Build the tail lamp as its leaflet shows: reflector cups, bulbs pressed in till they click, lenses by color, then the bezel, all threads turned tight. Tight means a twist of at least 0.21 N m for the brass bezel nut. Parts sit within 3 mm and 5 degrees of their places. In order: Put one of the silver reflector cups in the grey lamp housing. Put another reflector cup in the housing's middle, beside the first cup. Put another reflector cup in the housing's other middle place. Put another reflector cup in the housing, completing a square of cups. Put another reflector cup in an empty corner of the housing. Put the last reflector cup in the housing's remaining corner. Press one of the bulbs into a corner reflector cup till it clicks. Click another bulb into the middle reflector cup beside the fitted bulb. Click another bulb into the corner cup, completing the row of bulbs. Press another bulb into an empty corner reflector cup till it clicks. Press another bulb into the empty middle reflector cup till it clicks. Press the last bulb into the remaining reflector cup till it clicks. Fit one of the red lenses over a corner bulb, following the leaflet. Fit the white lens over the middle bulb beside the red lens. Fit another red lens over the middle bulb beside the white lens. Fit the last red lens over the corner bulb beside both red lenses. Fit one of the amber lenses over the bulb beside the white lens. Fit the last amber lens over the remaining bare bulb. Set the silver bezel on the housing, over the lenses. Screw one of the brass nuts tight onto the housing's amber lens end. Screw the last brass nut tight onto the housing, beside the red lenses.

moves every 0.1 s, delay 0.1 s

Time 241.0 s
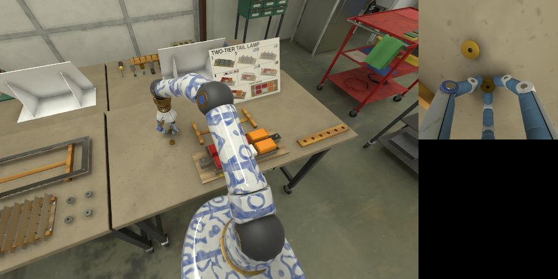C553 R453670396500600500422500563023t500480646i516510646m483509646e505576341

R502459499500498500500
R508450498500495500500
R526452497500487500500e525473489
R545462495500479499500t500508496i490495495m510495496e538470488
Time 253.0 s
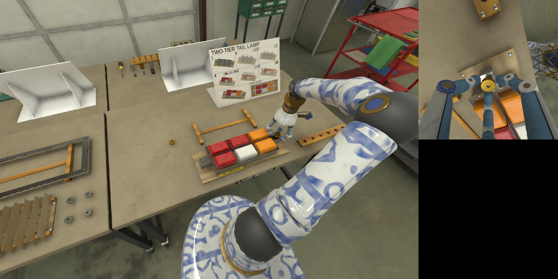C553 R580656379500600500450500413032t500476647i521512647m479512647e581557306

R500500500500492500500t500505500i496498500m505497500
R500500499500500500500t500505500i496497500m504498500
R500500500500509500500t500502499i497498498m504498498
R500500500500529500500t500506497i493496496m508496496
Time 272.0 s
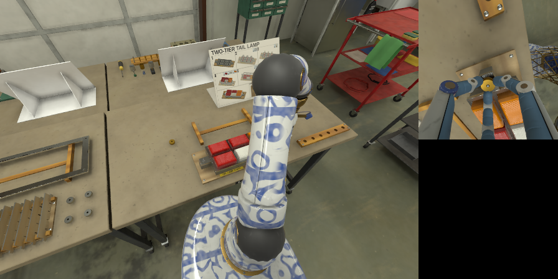C553 R580656379500600500449500414022t500480646i516509645m483509646e534551326

R500501501
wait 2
R500500500500501500500t500505498i494496497m507495496
Rt500502499i498499499m503498499e494503503
R500500500500499500500t500499500i501500500m499500500
R500499501500493500500t500499500i501501500m499500500
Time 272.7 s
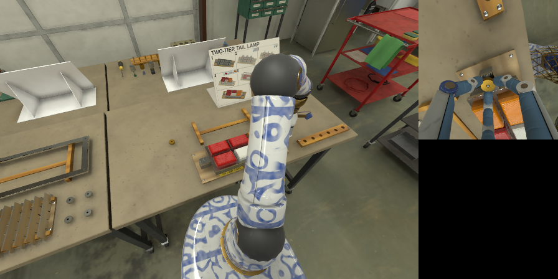C553 R580656379500600500449500414024t500480646i517509646m483510646e534551327

R500499500500473500500t500498500i501501500m498501500
R500499500500452500500i501501500
R500499500500440499500
R501499500501438499500
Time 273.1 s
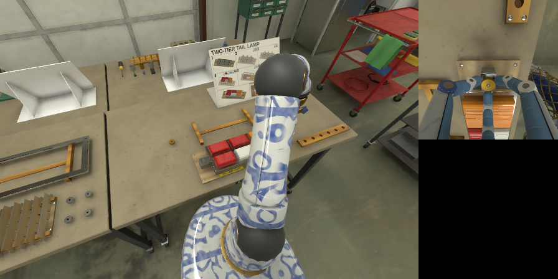C553 R580656379500600500495500400028t500478646i519511646m481510646e535550326

R500500500500439500500t500499500i501500500m498501500
R500500500500438500500i502501500
R500500500500438500500t500498500
R500499499500438500500t500499501
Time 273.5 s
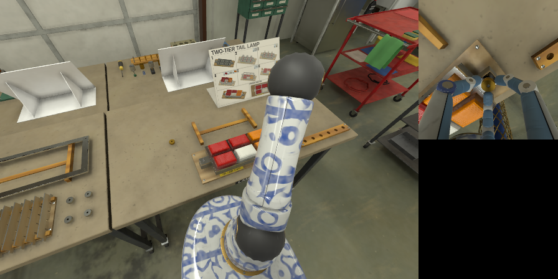C553 R580656379500600500575500434030t500477646i520511646m479511646e541548323

R500499500500440500500i501501501
R500500500500439500500m500501500
R500500500500438501500
R500499500500438501500
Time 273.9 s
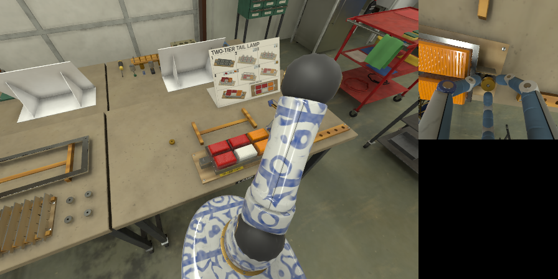C553 R580656379501600500599499516033t500476647i521512647m479512646e546547320

R500499500500438500500
R500500500500439500500
R500500500500438500500
R500500500500439500500
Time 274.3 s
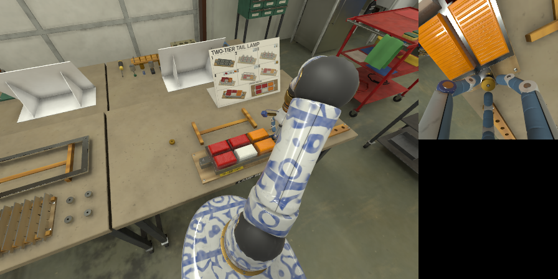C553 R580656379500600500549500587033t500476647i521513647m479512646e552547317

R500500500500438500500
R500500500500441500500
R500500500500453500500e514502494
R500501500500467500500t500503500i497498500m502499500
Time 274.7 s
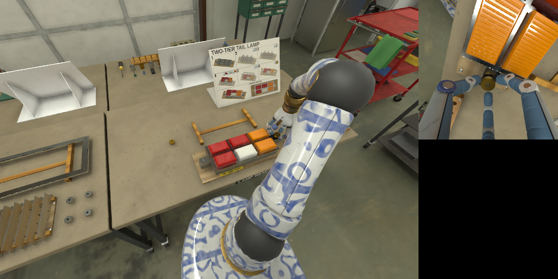C553 R580656379500600500465500594033t500476647i521513647m479512646e557548315

R500501500500482500500t500505500i495497500m504498500
R500501500500492500500t500505500i495497500
R500500500500500500500t500505500i495497500m504498501
R500500500500508500500t500500499i499499499m504498500
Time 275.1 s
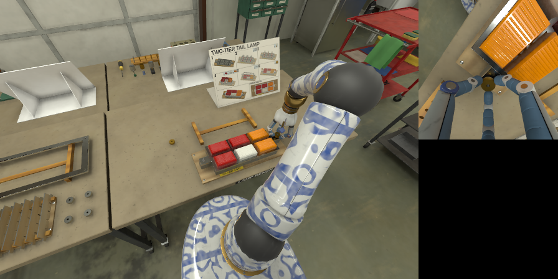C553 R580656379500600500444500583025t500480647i518510647m482511646e560548314

R500500500500522500500t500506498i493496497m505497498
R500500500500536501500t500515493i481489489m516490490
R500500500500542501500t500523488i472485482m524484483
R500500500500544500500t500525486i469483478m527482479
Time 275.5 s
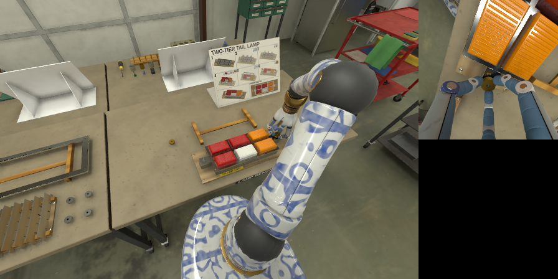C553 R580656379500600500478500598022t500481647i517509647m485510646e559548315

R500499500500544500500i469484478m526483480
R500499500500544500500m526482480
R500499500500543500500t500525486i469484478
R500499500500543500500t500520490i474488485m520485487
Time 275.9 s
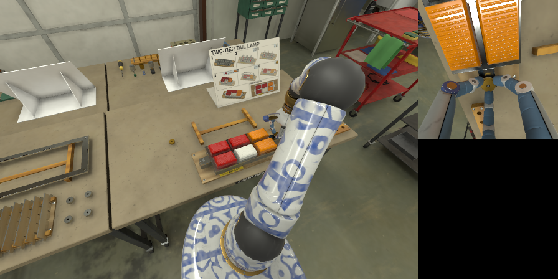C553 R580656379500600500540500592020t500482646i517508646m485510645e554547317

R500499500500543500500t500518491i476489486m518486488
R500499500500543500500
R500499500500543500500
R500500500500540500500
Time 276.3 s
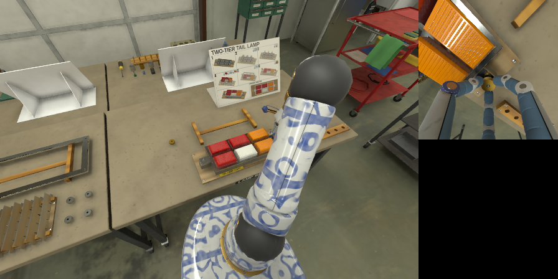C553 R580656379500600500586500551021t500482646i517509647m485510646e550547318

R500500500500526500500
hold
Rt500520490i474488484m520484486
Rt500522488i472487481m523483483
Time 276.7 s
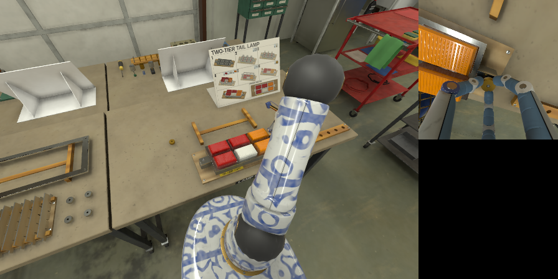C553 R580656379500600500598500522021t500482646i517509647m485510646e547548320

R500499500500501500500t500525485i468485477m527481479
R500499500500506500500
R500499500500512500500m527480479
R500499501500515500500t500526485i467484476m527480478
R500500501500515500500
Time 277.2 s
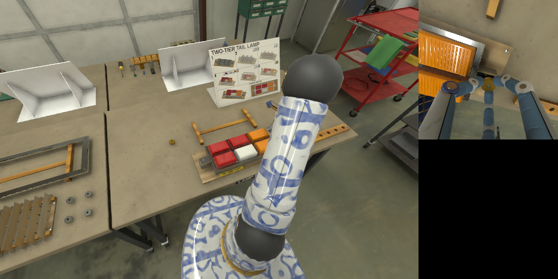C553 R580656379500600500599500514020t500482646i516509646m485510646e547548320

R500500500500514500500
R500504500499514500500t500519489i473485480m526485481
R499504499499515500500t500520488i473484479m528484480
R499504499500515500500
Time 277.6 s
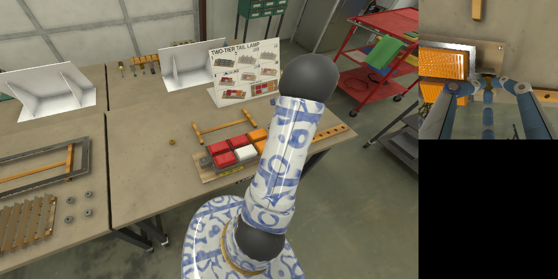C553 R580655379500600500600500493013t500487644i512507645m485508645e545548321

R499504499500515500500
R499504500499515500500
R499504500499515501500t500519489i473485480m526485481e501502502
R499504500500515501500
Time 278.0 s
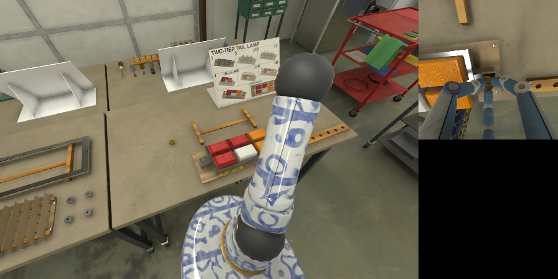C553 R580655379500600500596500472013t500487644i513506645m486508645e543548321

R499504500500515500500
R499505500499515500500t500518489i474486481m524485482
R499505500499515500500
R500505500499515501500t500518490i474488482m523484483
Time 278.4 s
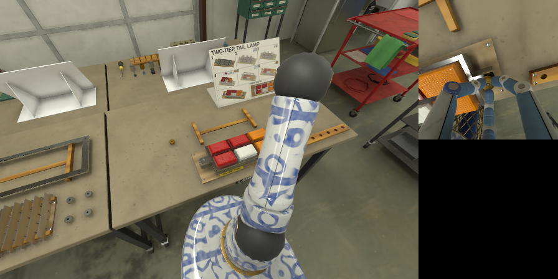C553 R580655379500600501588500453014t500487644i515505645m487510645e543548321

R500505500499515501500
R500505500499515500500
R499505500499515500500
R500505500499515500500
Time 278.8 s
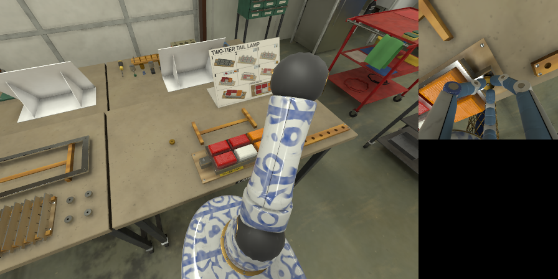C553 R580655379500600501576500435014t500487644i516504645m489512645e542548322

R500505500499515500500t500516491i473490483m520482484
R500505500500515500500i473491483
R500505500500515500500t500515492i474491484m519482485
R500505500499514500500
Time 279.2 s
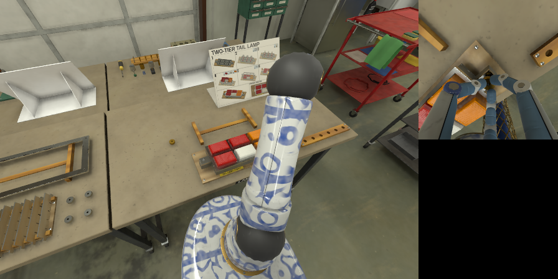C553 R580655379500600501561501421014t500488644i516503645m490513645e540548323

R500505500499511500500
R500505500499508500500
R500505500499506500500t500514492m517481486
R501505500499505500500
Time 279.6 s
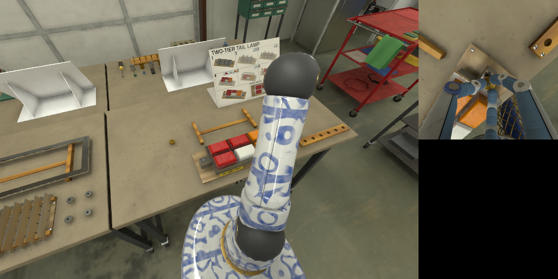C553 R580655379500600501548501412015t500488644i517502645m491515645e539548323

R501505500499505500500i474493485
R501505500499506500500
R500505500499510500500
R500505499499513500500
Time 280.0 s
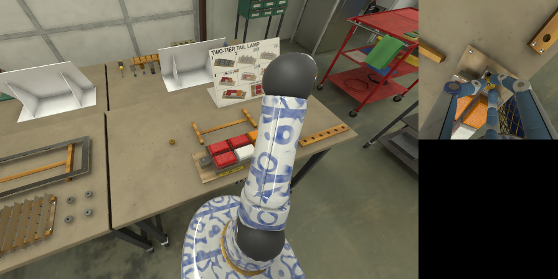C553 R580655379500600501542501409015t500488644i517501645m491516644e539549324

R500505499499514500500
R500505499499515500500
R500505499499515500500
R500505499499515500500
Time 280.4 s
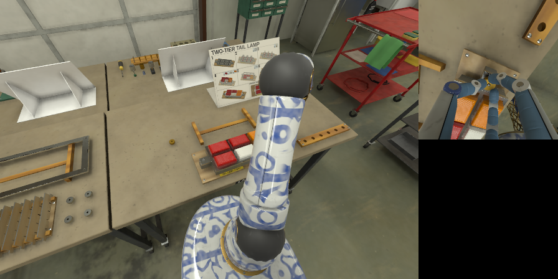C553 R580655379500600501523501403015t500488643i517499645m493517644e537549325

R500505499499515500500
R500504499499515501500t500512494m512478488
R500504499499515501500i475498487
R499504498499514500500i476499487
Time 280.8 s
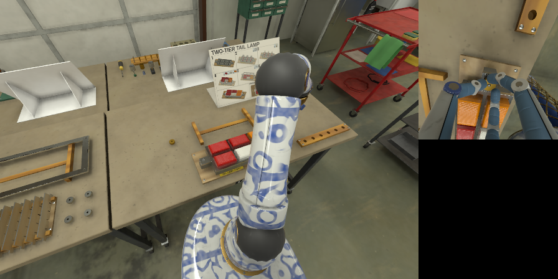C553 R580655379500600501502501400015t500489643i516497644m495519643e536550325

R499504498499509500500i477500488m510477489
Rt500511495i478500489m509478490
Rt500510495i478501489m508478490
Ri479501490m507478491
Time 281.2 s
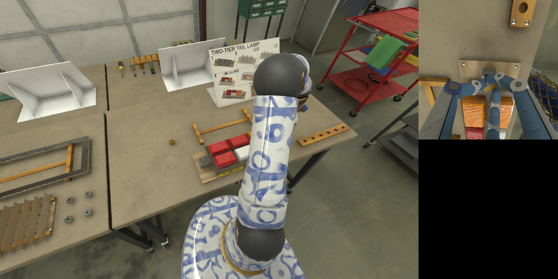C553 R580655379500600501489501401015t500489643i515495644m497520643e535550326

R500500500500500500500
hold
hold
hold
R500500500500500500500
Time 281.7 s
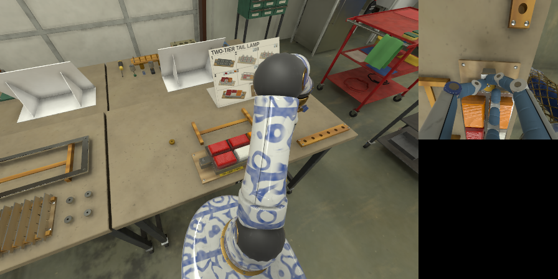C553 R581655379500600502489502401015t500489643i514495643m496520643e535550325

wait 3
Rt500510495i482500491m509480491
R499501500t500507496i485501492m507482492
R498503499498500500500t500497500i495507498m497487498
R497504499t500486503i507514502m486494502
Rt500483504i512517504m481497504
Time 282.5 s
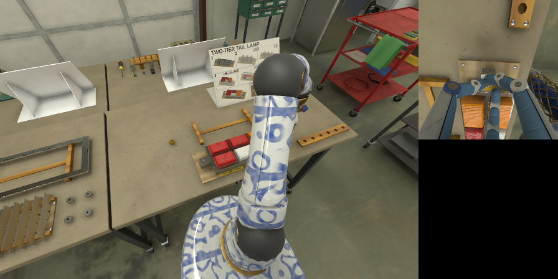C553 R581655379500600501489501401016t500487643i515496643m495518643e534550326

R498503500t500482505i512516504m481499503
Rt500491502i510512503m488500502
Rt500498500i502506500m496499500
Rt500501500i499501500
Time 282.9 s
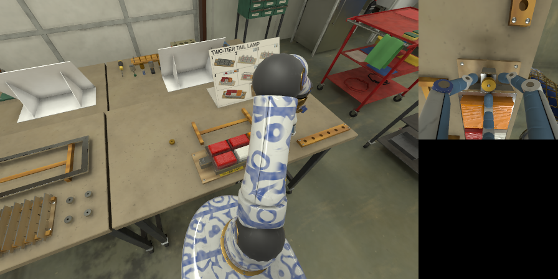C553 R580656379500600500489500401045t500470647i527515647m474515647e534550326

hold
R500499500t500501500i498498500m501500500
hold
R500499500
hold
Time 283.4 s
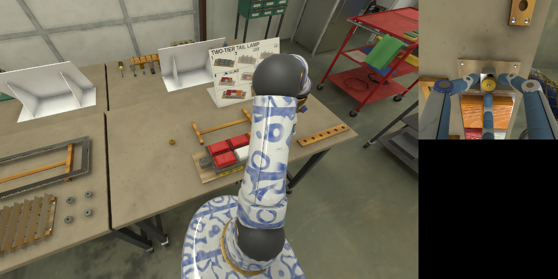C553 R580656379500600500490500401041t500471647i525514647m475514647e534550326

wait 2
R500502500500502500500t500504500i497498500m503498500
R500503500t500504499i495497499m504498499
R500502500500499500500t500513495i485491493m515492493
R500499500500493500500t500502499i498499499m502499499
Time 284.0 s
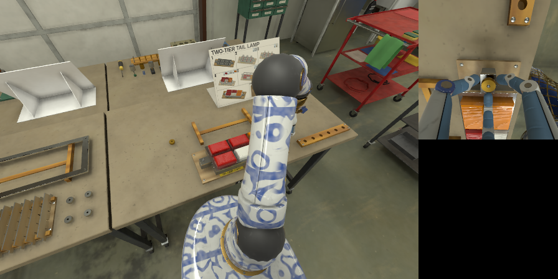C553 R580656379500600500488500401034t500475646i521512646m478513646e534551326

R500498500500478500500t500508497i491495496m509495496
R500499500500462500500t500496502i504502502m496502503
R500500500500453500500t500498501i500500501m499501501
R500500500500451500500t500501500i497497499m503499500
